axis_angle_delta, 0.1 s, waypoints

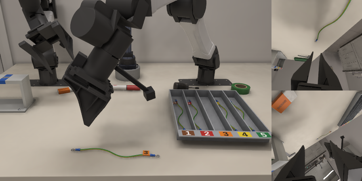R 213 -197 123, 59 46 -67, -18 88 45, 75. L 469 -73 79, 16 -56 -81, 99 14 9, 21. Camera 924 21 344, -92 1 -40, 1 100 0

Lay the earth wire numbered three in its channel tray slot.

right position: 0.0 0.0 0.0
left position: 1.0 -2.3 -1.9; rotation: -0.08 -0.14 -0.99 8.1
